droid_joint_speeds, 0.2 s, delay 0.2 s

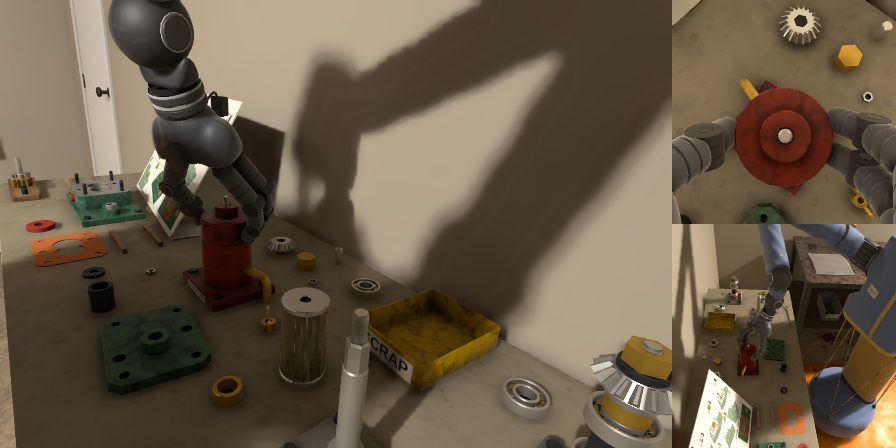R joints 118 35 -121 123 -60 -14 -105, 750 -128 964, 43 6 -90, 16 -99 2, 66, tips 0 -46 176, 15 42 178, -15 43 178. Torso joints 646. Base. Camera 330 -504 1163, 85 40 -34, 44 -89 7

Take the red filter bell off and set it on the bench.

[0.18, 0.06, 0.14, 0.01, -0.11, 0.22, 0.01, 0.66, 0.000, 0.000, 0.000, 0.000, 0.000, 0.000, 0.000, 0.000, 0.000, 0.000, 0.000, 0.000, 0.00]
